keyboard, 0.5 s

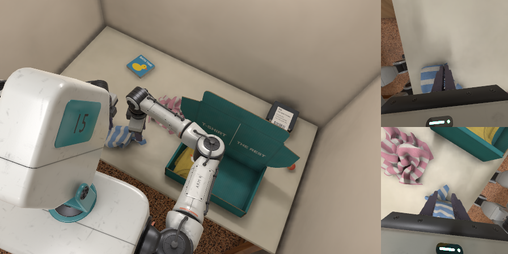R -85 1099 549, 0 100 1, -17 1 -99, 44. L -225 1150 603, 0 100 0, 36 0 93, 3. Base. Camera 1179, 9 88 47, 99 -11 0

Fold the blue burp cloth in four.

R> a3 f8 s6 e20 L> x3
